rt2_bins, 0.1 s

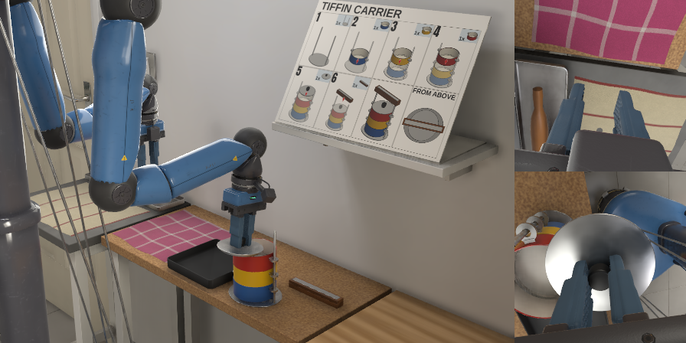R 299 -285 172, -13 0 -99, -99 4 13, 20. L 476 256 187, 0 0 -100, -100 9 0, 32. Base. Camera -792 -1335 876, 69 64 -34, 68 -74 0

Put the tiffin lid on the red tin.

0 143 132 126 128 121 128 255 128 128 128 128 128 128 168 128 128 128
